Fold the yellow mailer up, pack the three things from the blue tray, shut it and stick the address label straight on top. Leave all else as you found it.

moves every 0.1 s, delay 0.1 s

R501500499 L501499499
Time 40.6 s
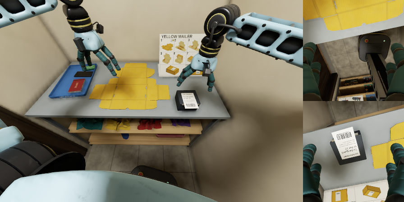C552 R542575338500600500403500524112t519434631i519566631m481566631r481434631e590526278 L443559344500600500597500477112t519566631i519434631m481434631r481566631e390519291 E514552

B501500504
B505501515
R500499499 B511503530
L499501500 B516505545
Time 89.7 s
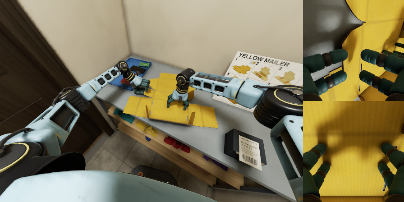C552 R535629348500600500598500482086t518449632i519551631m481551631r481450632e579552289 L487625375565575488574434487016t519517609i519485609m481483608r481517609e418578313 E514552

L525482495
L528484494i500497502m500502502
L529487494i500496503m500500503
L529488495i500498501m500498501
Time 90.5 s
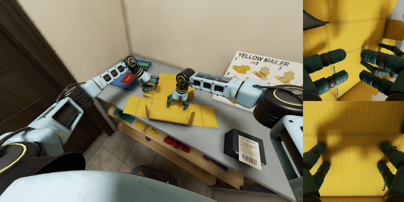C552 R535629348500600500598500482086t518449632i519550631m481550631r481449632e578552290 L502616372566575488573433487018t519517609i519483609m481484609r481517609e423576315 E514552

L524511496
L520513496
L517515497
L515515497
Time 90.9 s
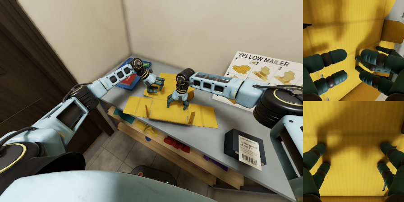C552 R534629348500600500598500482086t518449632i519550631m481550631r481449632e578552290 L510619370566575488573433487017t519517609i519484609m481483609r481517609e428577316 E514552

L514515497
L513515497
L510511497
L501493497500500501500
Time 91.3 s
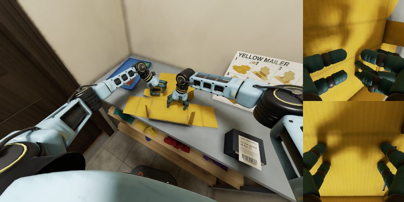C552 R534629348500600500598500482086t518449632i519550631m481550631r481449632e578552290 L514623370566574488573433487017t519517609i519484609m481483609r481517609e431578316 E514552

L488472495501500503500
L471459493501500505500
L457459489501500506500
L443469484501500507500
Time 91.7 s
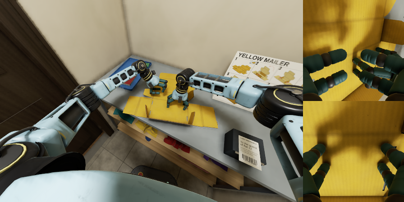C552 R534629348500600500598500482086t518449632i519550631m481550631r481449632e578552290 L510617368563577489575436486017t519517609i519484609m481483609r481517609e424575316 E514552

L433481480500501507500
L426491478500501507500
L422496477500501508500
L422498476500501508500
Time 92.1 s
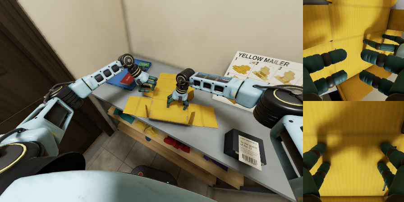C552 R535629348500600500598500482086t518449632i519551631m481550631r481449632e578552290 L493611364559580491579441486017t519517609i519484609m481483609r481517609e410573312 E514552

L422499476500501508500
L425506477500501508500
L432515479500501508500
L451533485500501508500
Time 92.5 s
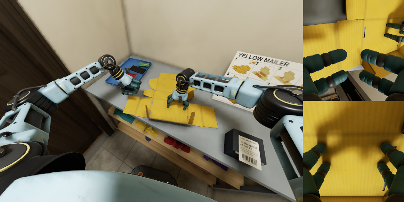C552 R535629349500600500598500482086t518449632i519551631m481550631r481450632e579552290 L466611356551585492584448485017t519517609i519484609m481483609r481517609e390568299 E514552

L471547490500501507500
L487542495
L495526498500500503500
L499511499
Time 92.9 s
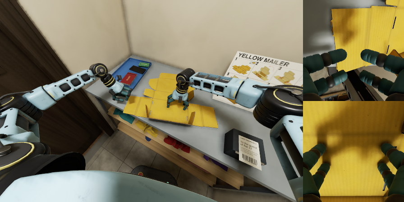C552 R535629349500600500598500482086t518449632i519551631m481551631r481450632e579552290 L457622353546588492587453484017t519517609i519484609m481483609r481517609e387568296 E514552

hold
hold
hold
L514489511500500498500
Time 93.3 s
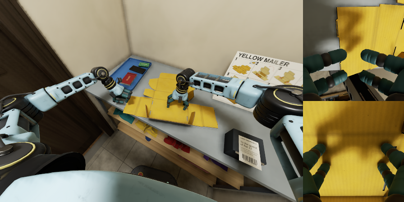C552 R535629349500600500598500482086t518449632i519551631m481551631r481450632e579552290 L456625353545589492587454484017t519517609i519484609m481483609r481517609e387569295 E514552

L527478522499500496500
L539468531499500494500
L544465535499500493500
L545468536499501493500
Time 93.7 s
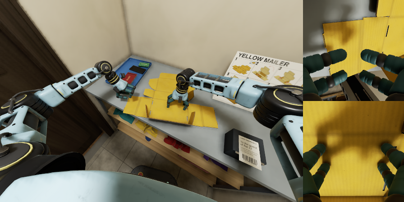C552 R535629348500600500598500482086t518449632i519551631m481551631r481450632e579552290 L465617360550586491585450485017t519517609i519484609m481483609r481517609e395571303 E514552

L545475536499501493500
L540493532499500494500
L533512527500500495500
L523529521
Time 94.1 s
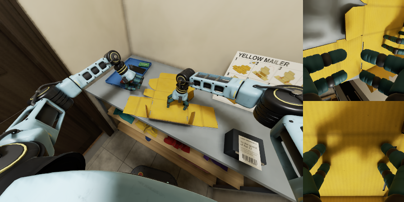C552 R535629348500600500598500482086t518449632i519551631m481551631r481450632e578552290 L477612370555583489581444485017t519517609i519484609m481483609r481517609e405571310 E514552

L515539515
L510544511
L508544508
L507538505
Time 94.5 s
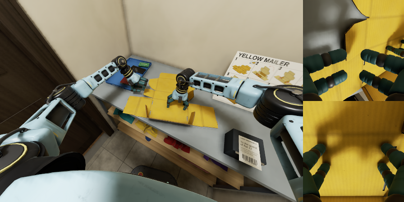C552 R535629348500600500598500482086t518449632i519551631m481551631r481450632e578552290 L482623375557582488580442485017t519517609i519484609m481483609r481517609e415574313 E514552

L507530502
L510519499
L514511498
L517503497
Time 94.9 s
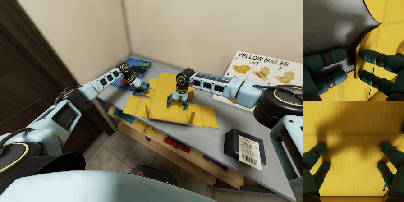C552 R535629348500600500598500482086t518449632i519551631m481551631r481450632e578552290 L484632375557582489580442484017t519517609i519484609m481483609r481517609e419578313 E514552

L517498497
L518493497500500497500
L517489497499500494500
L516485497498500491500
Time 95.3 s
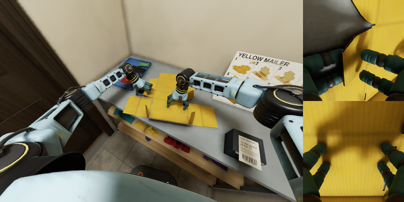C552 R535629348500600500598500482086t518449632i519551631m481551631r481450632e578552290 L490631375558581489579441485017t519517609i519484609m481483609r481517609e421578314 E514552

L515483497498500490500
L516483497498500492500
L516484497
L518484496
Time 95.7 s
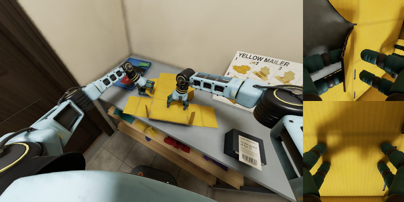C552 R535629348500600500598500482086t518449632i519551631m481551631r481450632e579552290 L495625374565575488574434486017t519517609i519483609m481483609r481517609e422578314 E514552

L519485496
L521486496
L523487495
L525490495
